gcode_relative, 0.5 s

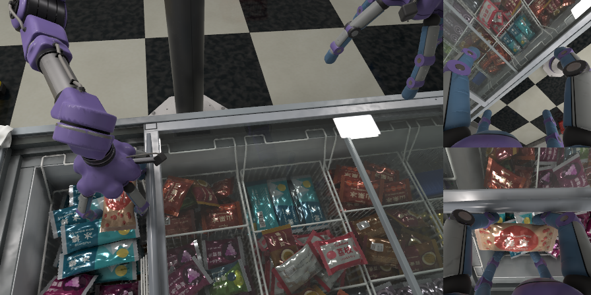R 538 -572 826, 0 0 -100, 24 -97 0, 108, tips 0 -63 178, 58 1 179, -6 64 179, -63 3 179. L 736 -23 1122, 0 0 -100, -47 -88 0, 195, tips 0 110 179, 110 0 179, 0 -110 179, -110 0 179. Camera 903 -607 1521, -39 38 -84, 63 77 6

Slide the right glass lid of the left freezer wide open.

T1 G91 G1 X42.2 Y83.2 Z-1.7 A1.3 B-1.0 C0.5 S93.1
T1 M100 (thumb) 0.0 2.6 -0.1
T1 M100 (index) -1.6 -0.4 0.0
T1 M100 (middle) 0.4 -1.5 0.8
T1 M100 (ring) 1.6 0.0 -0.6
T2 G91 G1 X0.2 Y1.8 Z-0.2
